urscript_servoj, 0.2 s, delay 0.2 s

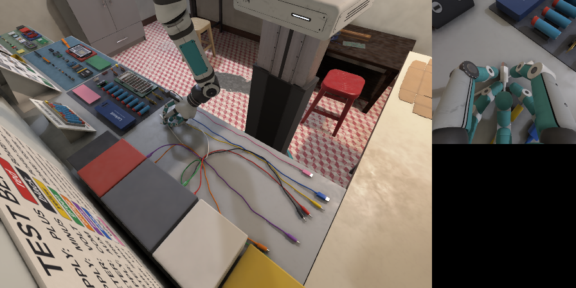R joints 19 83 116 16 -65 151, 450 -197 22, 57 -46 -68, -80 -11 -59, 29, tips 0 -29 146, 28 -9 147, 11 14 146, 12 -17 93, -9 -3 147. Torso joints 940. Base. Camera 717 393 669, -40 -44 -80, -72 70 -3
servoj([0.3274, 1.4563, 2.0207, 0.2760, -1.1411, 2.6409])
rq_move(208)
set_thumb([0.000, -0.029, 0.146])
set_index([0.028, -0.009, 0.147])
set_middle([0.011, 0.014, 0.146])
set_ring([0.012, -0.017, 0.093])
set_little([-0.009, -0.003, 0.147])
set_torso([0.940])
set_base([0.000, 0.000, 0.0000])

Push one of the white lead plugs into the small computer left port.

servoj([0.2861, 1.4819, 2.0022, 0.3204, -1.1771, 2.6584])
set_middle([0.011, 0.015, 0.146])
set_little([-0.009, -0.003, 0.146])
